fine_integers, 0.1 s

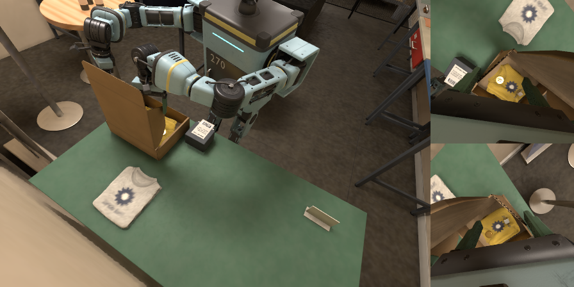R 526 -295 307, 21 -3 -98, -16 -99 0, 90. L 461 -46 298, 15 14 -98, 65 -76 -1, 90. Base. Camera 738 506 900, -47 -35 -81, -71 70 10
52582,-29505,30666,30991,-2552,3383,8980,46111,-4553,29822,-28651,-10491,-2865,9042,0,0,0

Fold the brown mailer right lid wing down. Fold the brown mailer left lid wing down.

52555,-29519,30673,30969,-2694,3379,8968,46109,-4564,29855,-28636,-10520,-2857,9029,-7,8,0
